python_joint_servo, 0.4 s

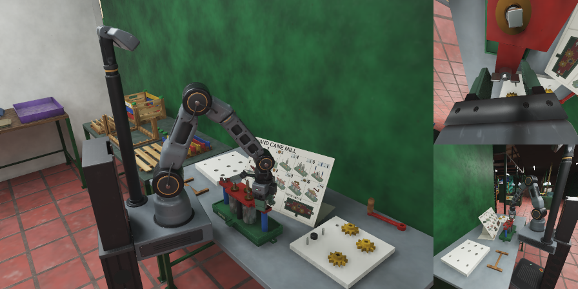R joints 14 18 127 -1 35 -141, 402 -86 165, -1 -1 -100, 79 61 -1, 56. Torso joints 577. Base. Camera -99 -1101 918, 28 87 -40, 94 -33 -7
arm.servo_j([0.242, 0.314, 2.218, -0.013, 0.615, -2.457])
arm.gripper.move(0.056)
torso.move(0.577)
base.move(0.000, 0.000, 0.000)

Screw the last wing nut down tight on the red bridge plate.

arm.servo_j([0.243, 0.313, 2.218, -0.008, 0.616, -2.875])
arm.gripper.move(0.017)
